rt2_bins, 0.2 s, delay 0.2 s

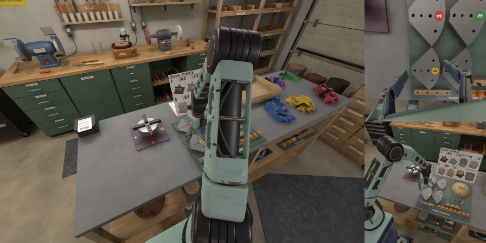R 465 -211 68, 0 0 -100, 30 -95 0, 109. Base. Camera -5 99 716, 66 -31 -68, -43 -90 0

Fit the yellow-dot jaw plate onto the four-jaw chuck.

0 128 130 115 128 128 128 54 128 128 128
